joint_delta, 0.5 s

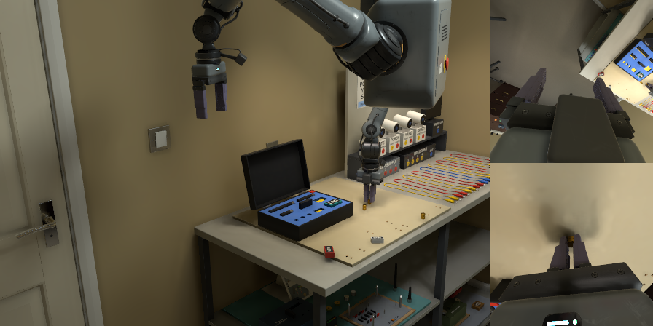R joints 38 73 -109 90 -21 -13 17, 200 -501 36, 0 0 -100, -99 12 0, 13. L joints -38 136 45 113 -72 30 149, 448 291 545, 0 0 -100, 0 -100 0, 94. Torso joints 748. Base. Camera -228 1445 803, 43 -85 -29, -90 -44 -4

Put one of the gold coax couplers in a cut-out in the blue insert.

R511524507534482489499493 B500500500
